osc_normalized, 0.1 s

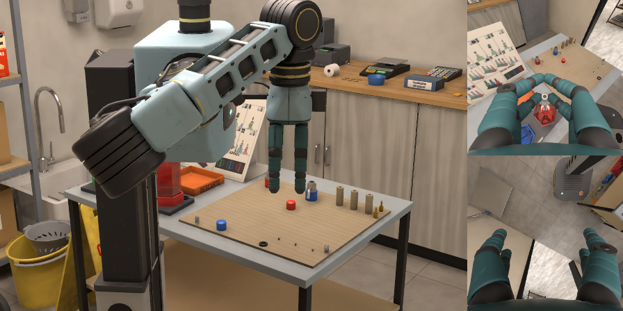R 240 -340 485, 0 0 -100, 0 100 0, 112, tips 19 -66 131, 19 66 131, -19 66 131, -19 -66 131. L -146 600 335, 78 26 -56, 31 -95 -1, 0, tips 18 5 130, 19 -8 130, -19 -12 132, -19 12 131. Base. Camera 256 -1290 839, -10 94 -33, 99 10 -1

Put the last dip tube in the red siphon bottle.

[0.000, 0.000, 0.000, 0.000, 0.000, 0.000, -1.00, 0.000, 0.000, 0.000, 0.000, 0.000, 0.000, 0.000, 0.000, 0.000, 0.000, 0.000, 0.000, 0.000, 0.001, -0.099, 0.000, 0.000, 0.000, 1.00, 0.000, 0.000, 0.000, 0.000, 0.000, 0.000, 0.000, 0.000, 0.000, 0.000, 0.000, 0.000, 0.000, 0.000, 0.000]
